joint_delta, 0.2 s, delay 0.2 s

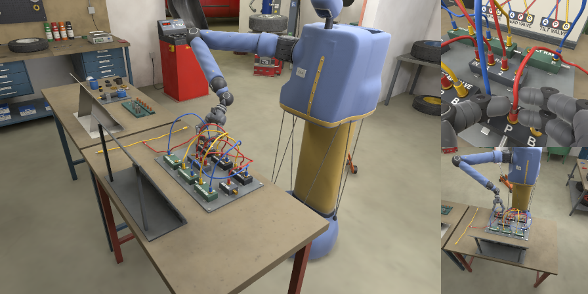R joints 98 58 -126 136 -10 -51 -164, 702 -164 79, 76 31 -57, 38 -93 0, 8, tips 0 -16 158, 15 14 159, -15 15 159. Torso joints 694. Base. Camera 1446 938 830, -52 -68 -51, -80 60 1

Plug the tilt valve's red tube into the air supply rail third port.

R516517504525478495515508t500496501i500506501m500503501 B500500500
